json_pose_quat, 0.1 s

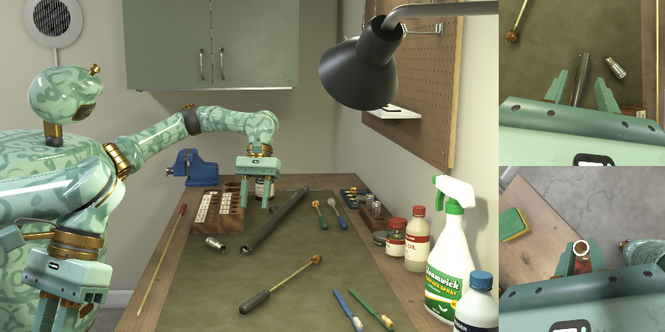R 419 -490 1036, -14 -38 -92, -95 31 2, 23. L 492 278 1020, -2 -40 -92, -100 8 -2, 47. Base. Camera 827 -1016 1397, -25 95 -20, 97 26 -1
{"right": {"position": [0.419, -0.490, 1.036], "rotation": [0.169, 0.578, -0.790, 0.114], "gripper": 0.023}, "left": {"position": [0.492, 0.278, 1.020], "rotation": [0.143, 0.664, -0.720, 0.143], "gripper": 0.047}, "base": [0.000, 0.000, 0.000]}

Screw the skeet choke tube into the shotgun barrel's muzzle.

{"right": {"position": [0.398, -0.436, 1.036], "rotation": [0.065, 0.596, -0.800, 0.031], "gripper": 0.001}, "left": {"position": [0.485, 0.281, 0.992], "rotation": [0.138, 0.662, -0.724, 0.133]}}
